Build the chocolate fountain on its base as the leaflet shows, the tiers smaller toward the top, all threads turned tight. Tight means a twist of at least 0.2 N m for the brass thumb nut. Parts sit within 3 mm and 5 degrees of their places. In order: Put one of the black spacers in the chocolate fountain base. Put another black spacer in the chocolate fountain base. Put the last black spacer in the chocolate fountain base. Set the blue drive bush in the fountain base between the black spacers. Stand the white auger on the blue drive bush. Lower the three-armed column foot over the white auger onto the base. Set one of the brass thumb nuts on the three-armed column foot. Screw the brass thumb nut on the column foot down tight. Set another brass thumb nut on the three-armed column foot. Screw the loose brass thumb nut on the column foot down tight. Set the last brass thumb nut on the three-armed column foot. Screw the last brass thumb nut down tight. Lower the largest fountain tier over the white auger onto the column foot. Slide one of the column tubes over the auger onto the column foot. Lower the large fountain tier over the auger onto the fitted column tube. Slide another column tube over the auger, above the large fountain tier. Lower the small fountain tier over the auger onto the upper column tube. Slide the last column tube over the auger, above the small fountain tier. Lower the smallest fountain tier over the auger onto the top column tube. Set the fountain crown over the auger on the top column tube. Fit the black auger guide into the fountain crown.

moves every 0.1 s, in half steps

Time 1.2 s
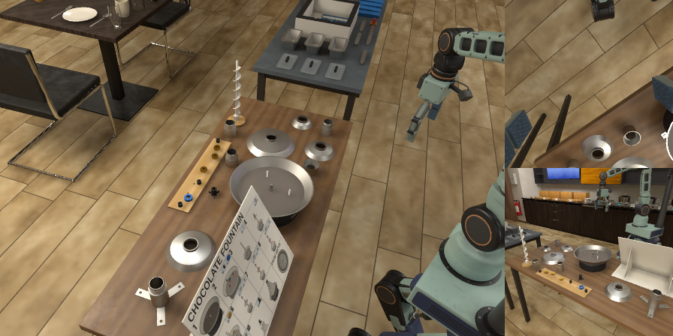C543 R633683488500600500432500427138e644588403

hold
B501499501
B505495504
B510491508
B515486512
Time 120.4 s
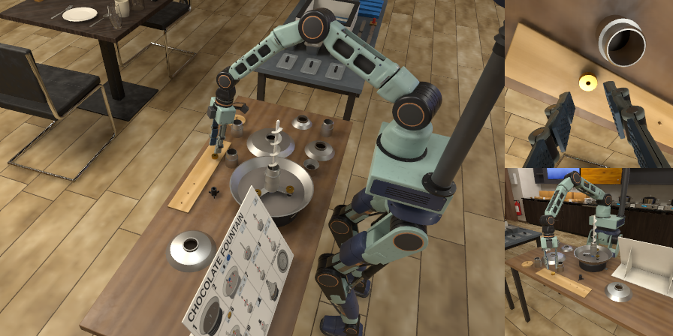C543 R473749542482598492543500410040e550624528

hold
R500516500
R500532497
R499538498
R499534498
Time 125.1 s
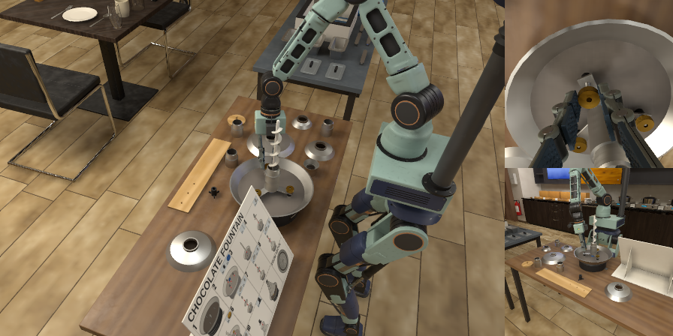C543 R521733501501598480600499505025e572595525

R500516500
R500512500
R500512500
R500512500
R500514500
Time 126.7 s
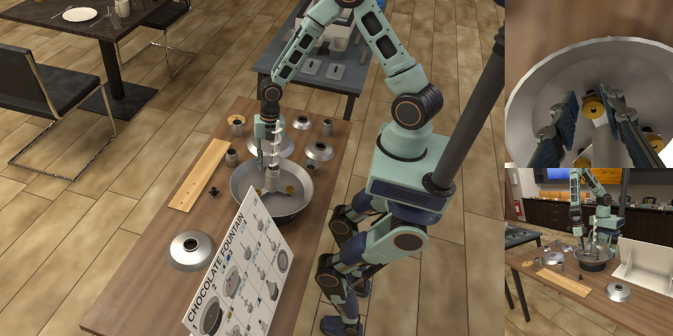C543 R520739504501599485600500505030e568597524

R492500488495500504500
R496500459484500503500
R502500451482500500500
R512500471489500493500
R515500505502498493500
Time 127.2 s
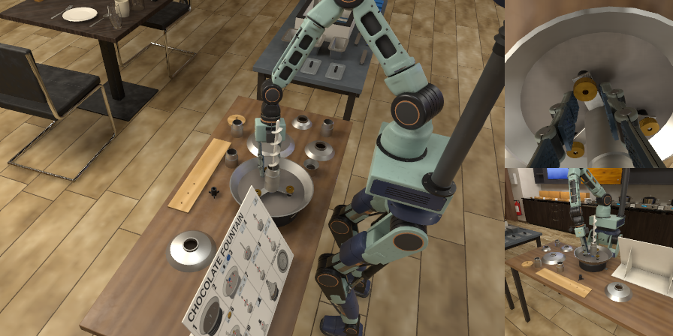C543 R521739497502597476600500505030e569599528

R505500540516498497500
R495498546518500503500
R487498527511502507500
R484500493497502505500
R492502457483500501500
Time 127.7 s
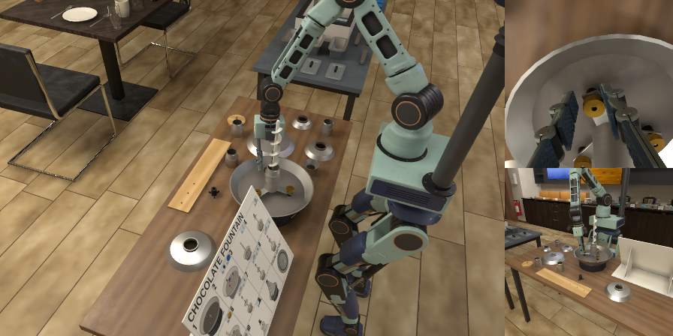C543 R520739502500598482600501505032e569597525

R501500452482500500500
R512500471489500496500
R514500504503498495500
R508500540516498497500
R495498546517500501500
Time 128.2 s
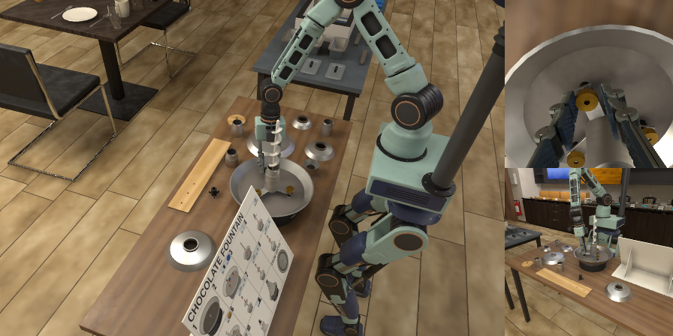C543 R521739502502599483600499506031e569598526

R487500527510502505500
R485500495498502507500
R492500457484502503500
R501500452482500500500
R511500472489498493500
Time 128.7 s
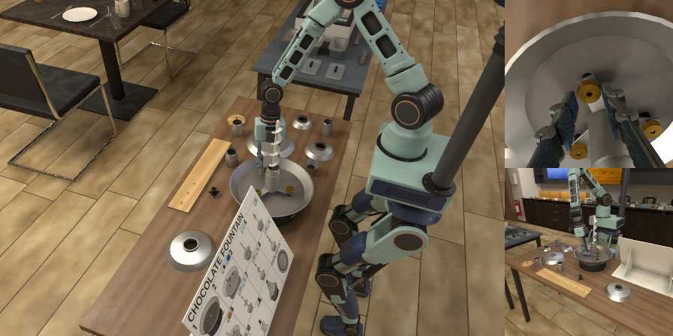C543 R520739498500597477600501505031e569599528

R514500504502498493500
R507500539516500497500
R495498546518500503500
R487498527509502508500
R485500495498502507500
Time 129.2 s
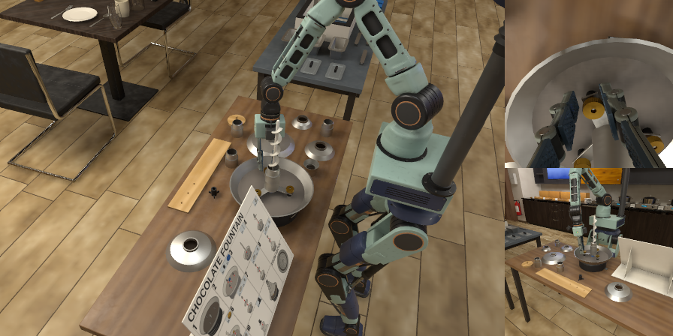C543 R520738504500599485600501505031e569597524

R493502458484500503500
R502500451480500498500
R511500472489500493500
R514500507503498495500
R508500540517498499500
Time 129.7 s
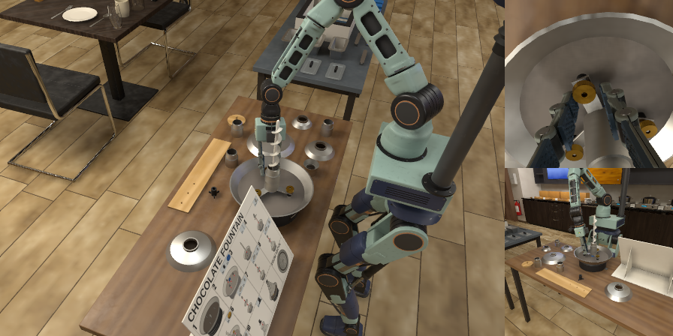C543 R521739499502598479600499506031e569599528

R495498546518500503500
R485500526510502505500
R484500493497502505500
R492500457484500503500
R501500452482500500500
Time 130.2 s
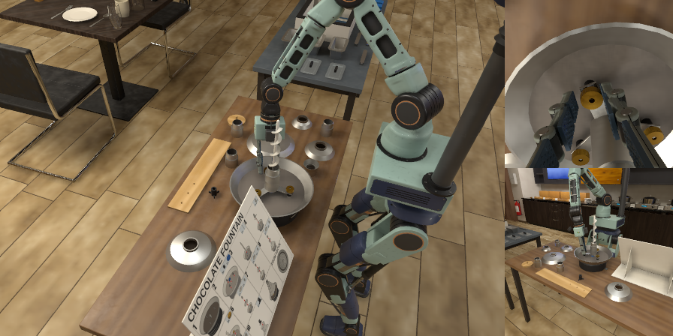C543 R520739501500598480600501505032e569598527

R512500471489500493500
R514500504502498493500
R507500539516498497500
R496498548518500503500
R485498529509502508500
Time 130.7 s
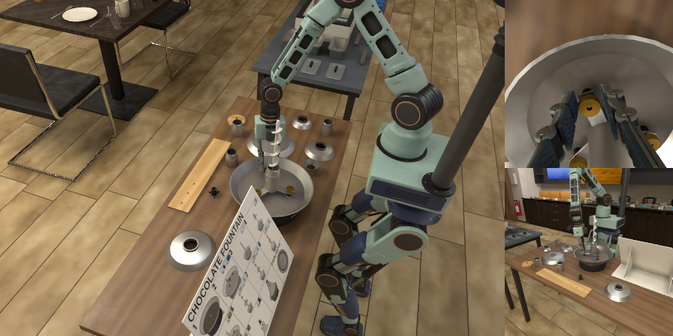C543 R521738504501599485600499506030e569597525

R484500493498502507500
R493502458484502503500
R501500452482500500500
R512500471489498493500
R514500504502498493500
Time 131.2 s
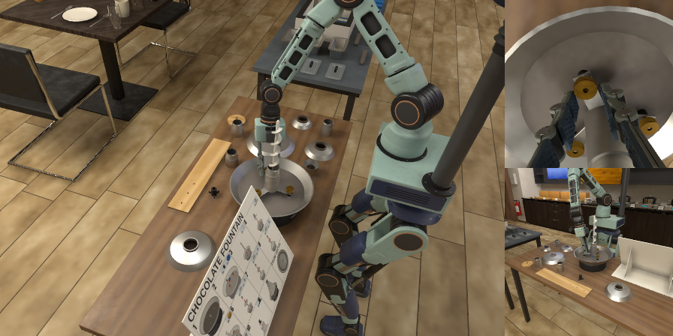C543 R521739497503597476600498506030e569600529

R507500542516500497500
R496500548518500503500
R485500526509502508500
R484498493498502507500
R493500458484502503500
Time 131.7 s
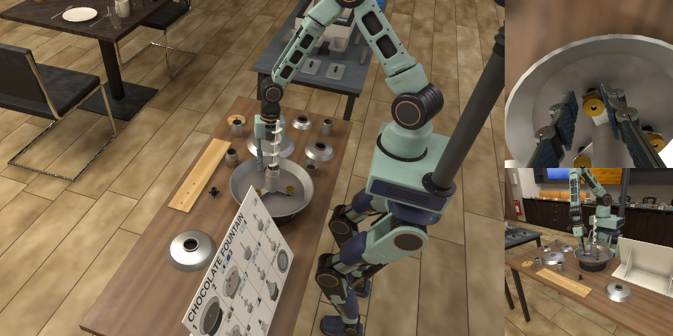C543 R520739502500598482600501505032e569598525

R501500452482500500500
R511500472489498493500
R514500504502498493500
R507500539516500497500
R501498547518500500500
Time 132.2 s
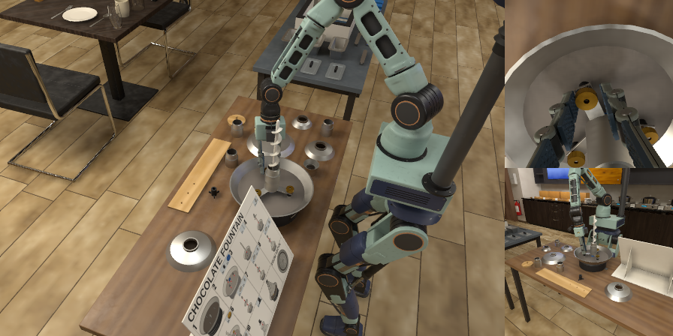C543 R521739502503598483600498505031e569598526

hold
R502500509503500500500
hold
hold
hold
R493500501501500504500
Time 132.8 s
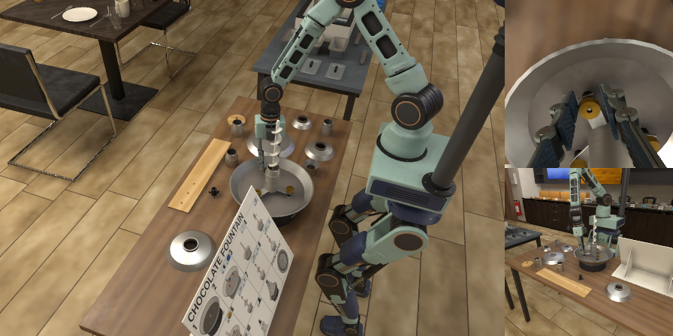C543 R521739504502599485600498505031e569597525

R483500496498502507500
R487500472488502505500
R497500450480500501500
R506500458486498496500
R514500485496498493500
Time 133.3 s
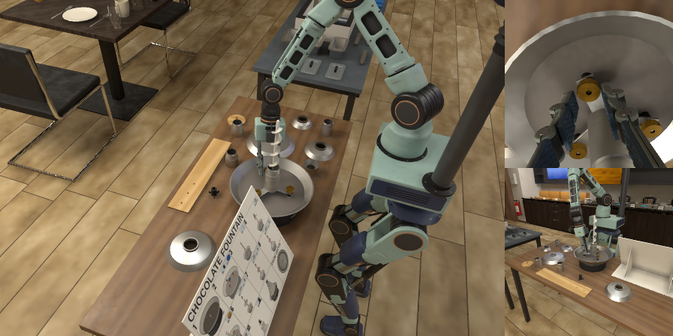C543 R520739497501597477600500505030e569600528

R512500524509500495500
R500498550518500500500
R490498540514500504500
R483500511504502507500
R488500476490502506500
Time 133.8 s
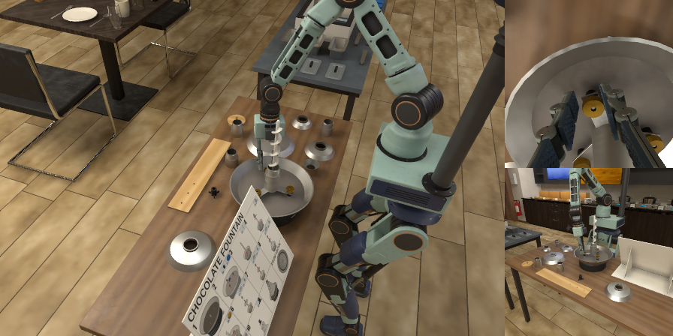C543 R520738504500599485600500505031e569597525

R497500450481500503500
R506500458485500497500
R514500485495498494500
R512500524509498495500
R500500550518500500500
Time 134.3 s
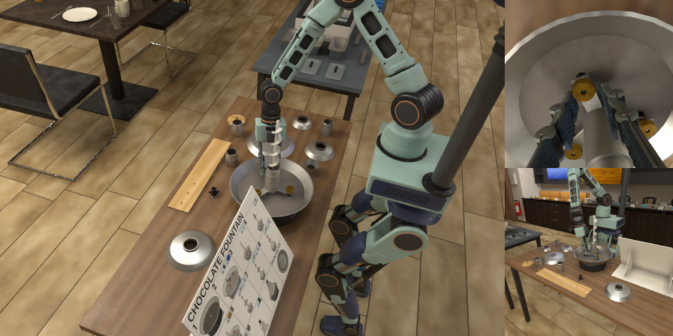C543 R522739498503597477600499506031e569599528

R488500539517502504500
R483500511504502507500
R488500474491500505500
R497500450480500501500
R506500458485500497500
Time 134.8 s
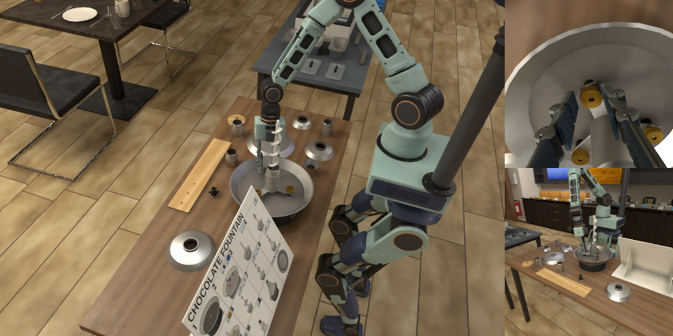C543 R520739499500598478600501505031e570599528

R514500488496498493500
R512500524509498495500
R499500548518500500500
R490500538515502505500
R483500511504502507500
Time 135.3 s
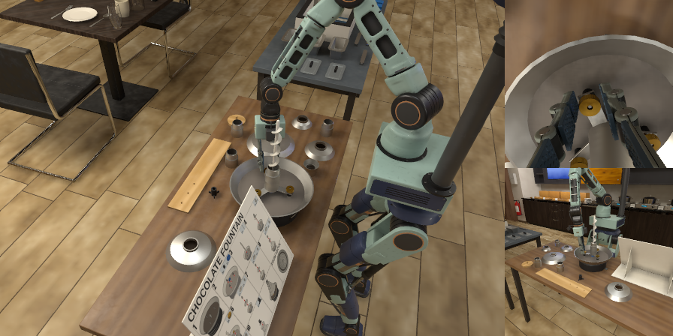C543 R521739503502599484600499506030e569597525

R488500476491500505500
R495500451482500500500
R506498458485500497500
R513498484495498494500
R511500522509500495500
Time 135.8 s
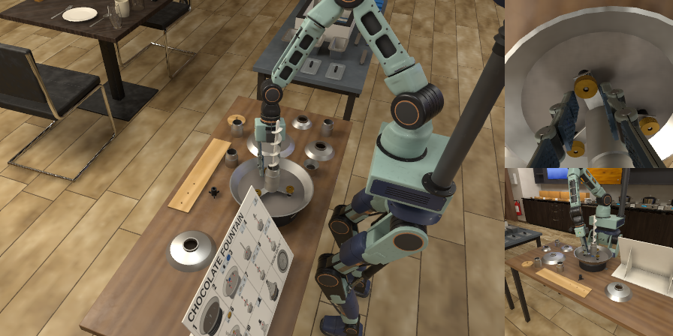C543 R521738497502597476600499506030e569600529

R502500546518498500500
R497500524510490502500
R494500492497480503500
R493500485493470501500
R496500493497464500500
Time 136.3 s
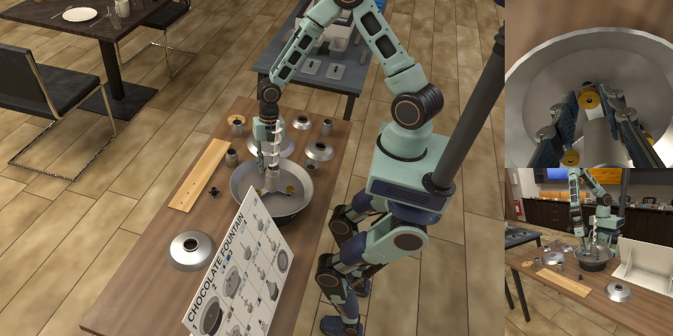C543 R521739501503598482599500516030e569600528

R497500497500462500500
R499500498500464500500
R500500500500478500500
hold
hold
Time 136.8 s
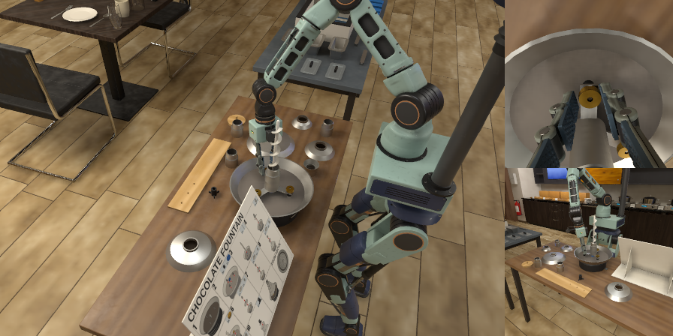C543 R520738501509598483590499543030e567602530

R500500500500500500470
hold
hold
hold
R499500498498504501500
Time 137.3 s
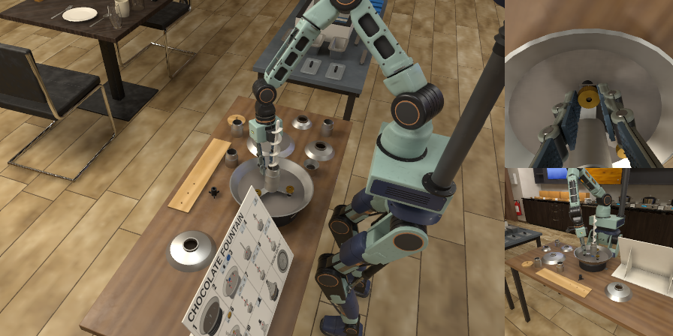C543 R520739501509598483590499543025e567602530

R499500498498514501500
R499500498500522500500
R499500498500520500500
R499500498500516500500
R497500500500512500500
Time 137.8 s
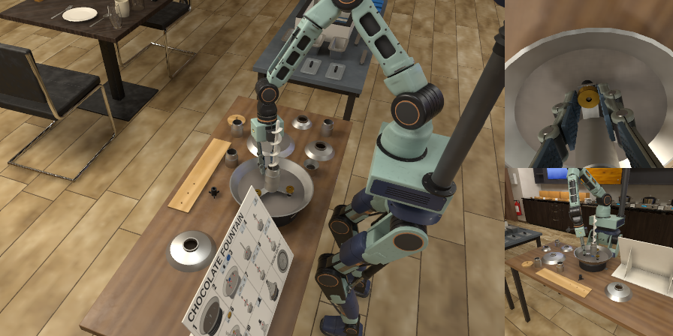C543 R521739501506598481595500531025e568601529

R497500500500512500500
R497500500500512500500
R499500498501510502500
R499500498501510502500
R499500498500510500500
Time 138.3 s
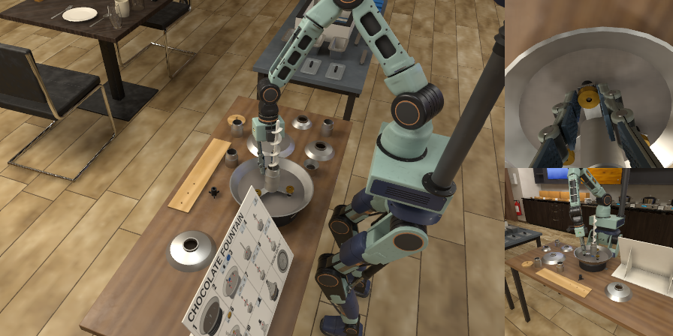C543 R521739501504598482598500521025e569600528

R499500498498510501500
R497500500498512501500
R497500500500512500500
R497500500500512500500
R499500498500518500500
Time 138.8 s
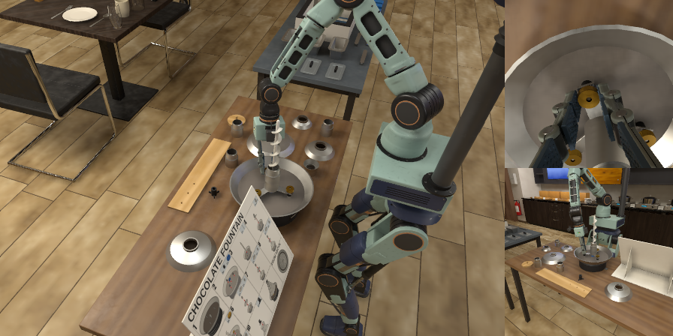C543 R521739501503598481599500513025e569599528

R499500498500526500500
R497500500500530500500
R497500500500530500500
R500500500500492500500
hold
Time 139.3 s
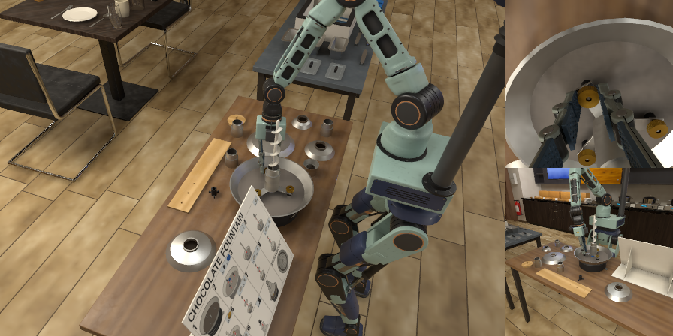C543 R521739500500598481600500498025e569598526

hold
hold
hold
R500500500500512500500
R500500500500524500500
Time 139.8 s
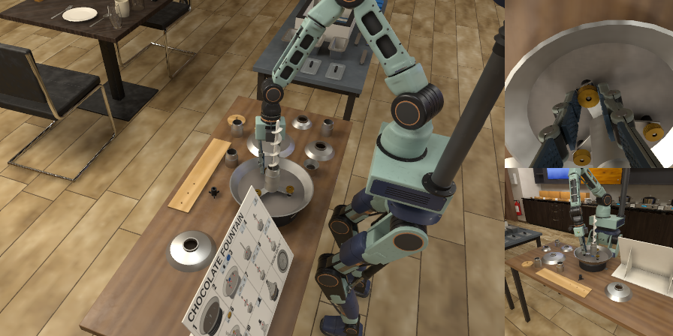C543 R521739500500598480600499498024e569598526

R500500500500530500500
R500500500500530500500
R500500500500530500500
R500500500500528500500
R500500500502518499500
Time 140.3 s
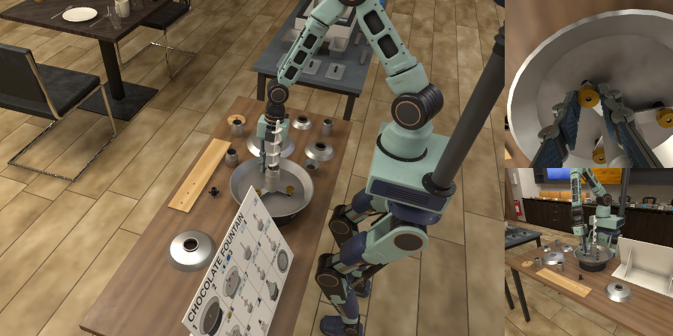C543 R521739500494598481596500472025e570595523

hold
hold
R500500500499500498540
R500500500500500500540
R500500500500500500539
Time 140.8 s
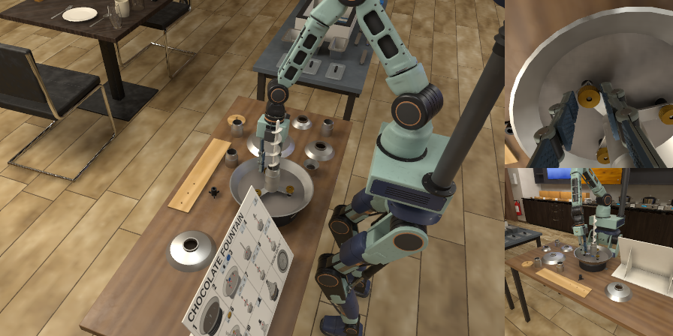C543 R521739501494598482595500469037e570595523

hold
hold
hold
R500498500
R501482510
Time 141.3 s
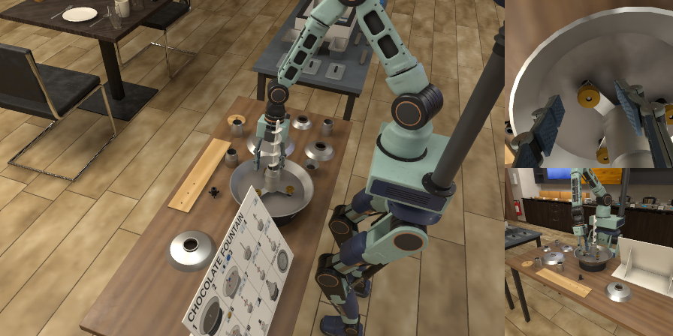C543 R521738500494598482595499469066e570595523

R502466524503500500500
R506458553513502497500
R505456580525502492500
R504462597532500488500
R505474604535500489500
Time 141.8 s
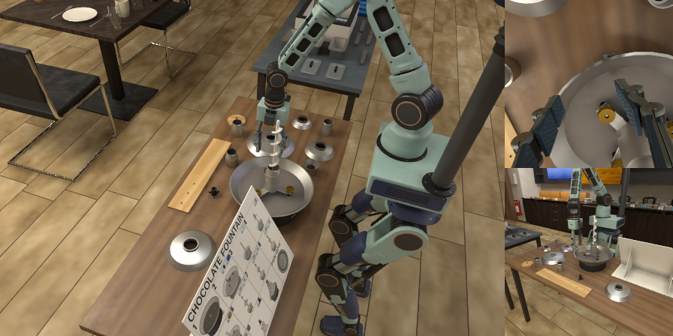C543 R522729514498600494595500468066e575588516

R504484610538502489500
R507494610539502487500
R507506610539500487500
R507518607539500487500
R508536601539502487500
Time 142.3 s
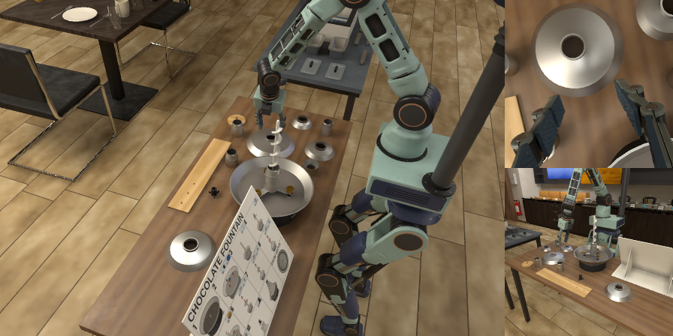C543 R525728546511595531594500467066e566590509

R505550593538502489500
R506558571532500491500
R506560547523500493500
R505552527515500495500
R503538516
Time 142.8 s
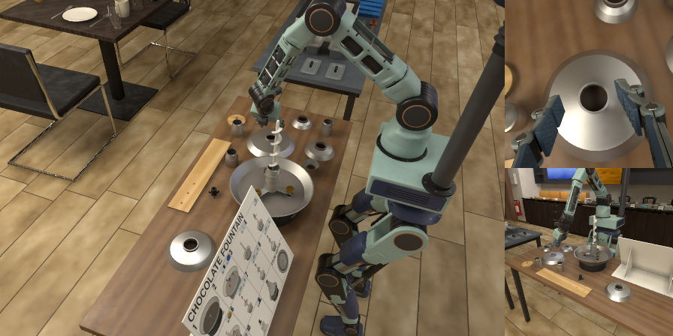C543 R526742564519583552594500466066e549606505

R502520506503498500500
hold
hold
hold
R501518504
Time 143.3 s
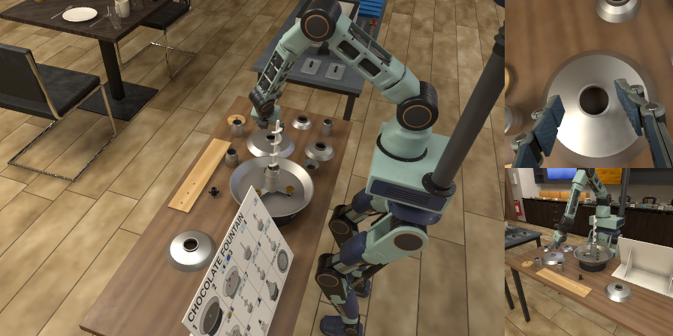C543 R527744564519583553594500466066e547609504

R504534507
R504538507
R502532506
R502528506
R501524504
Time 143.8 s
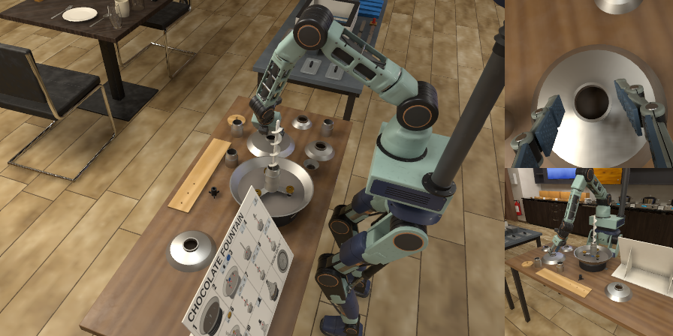C543 R527753566519582553594500466066e543616505

R501514502
hold
hold
hold
R500500500500502500460
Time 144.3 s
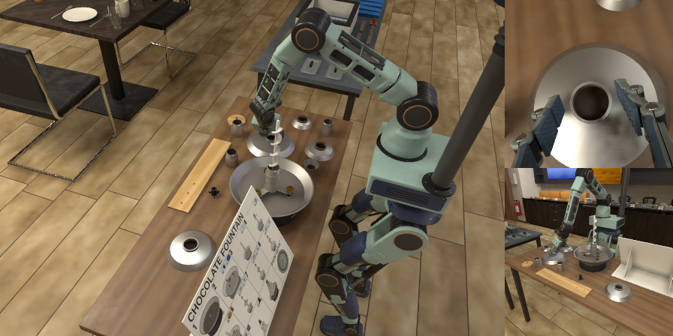C543 R528755566519583553594500466066e542617505

R500500500500502500460
R500500500500500500460
R498502501500498500460
R498502501499500498490
R500502500499500498490
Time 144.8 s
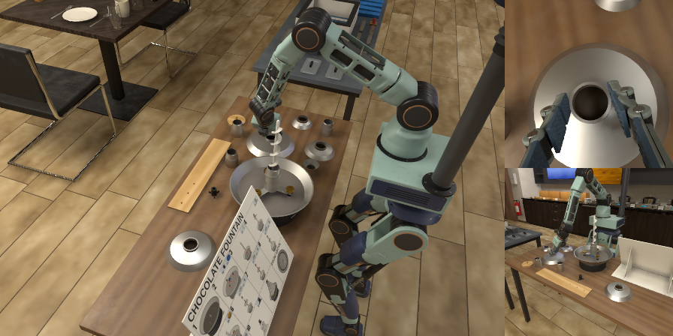C543 R528755566519583553594500466049e543617506

R500500500500500500490
R500482500
R500458500
R500426494
R500404487500500500500
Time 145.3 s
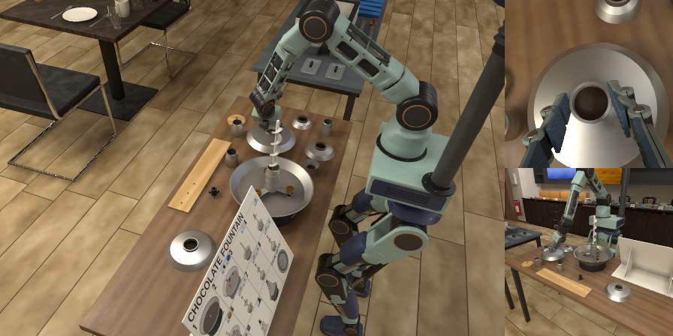C543 R527743565519583553594500466049e547610505

R499394480
R500394476
R500394469
R499398462
R498398457
